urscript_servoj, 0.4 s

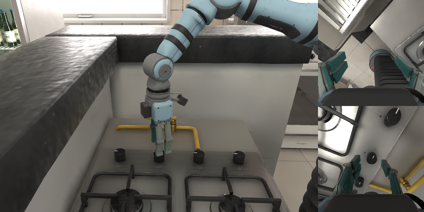R joints -52 127 80 136 -45 9, 370 -500 64, 0 0 -100, -35 -94 0, 56. L joints 69 0 46 0 -115 0, 552 212 128, 0 0 -100, 0 -100 0, 120. Torso joints 342. Camera 774 -56 488, -60 -66 -45, -74 68 -1
servoj([-0.9066, 2.2192, 1.3974, 2.3669, -0.7840, 0.1597]) # right
rq_move(135) # right
servoj([1.2011, -0.0003, 0.8040, -0.0007, -2.0044, 0.0004]) # left
rq_move(0) # left
set_torso([0.342])

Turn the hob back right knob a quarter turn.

servoj([-1.0490, 2.2535, 1.3561, 2.4740, -0.6753, 0.0894]) # right
servoj([1.2000, 0.0000, 0.8063, 0.0001, -2.0061, 0.0003]) # left
